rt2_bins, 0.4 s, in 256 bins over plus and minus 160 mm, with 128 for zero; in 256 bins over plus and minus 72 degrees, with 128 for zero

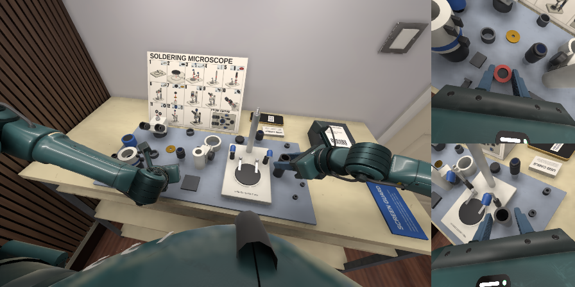R 458 -142 936, 50 48 -72, 70 -71 0, 48. L 400 237 878, 67 24 -71, 34 -94 0, 36. Base. Head 10 46. Camera 109 14 1342, 68 12 -72, 17 -99 0

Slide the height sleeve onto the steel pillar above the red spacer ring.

0 129 127 127 128 128 129 237 128 128 128 128 128 128 255 128 128 128 128 128
